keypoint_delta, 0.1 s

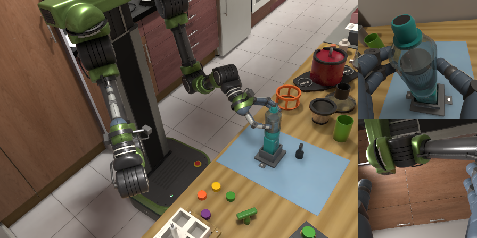R -276 559 692, -29 2 96, -7 100 -4, 126, tips 0 -75 146, 12 74 147, -12 74 147. L 221 779 813, 81 41 -42, -55 26 -80, 51, tips 0 33 144, 12 -38 147, -12 -33 147. Base. Camera 1745, -10 66 74, 99 15 0

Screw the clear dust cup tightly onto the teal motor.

R501500500499500499499500499 L536502543420496452439503388t500467488i500533491m500530491 B500500500
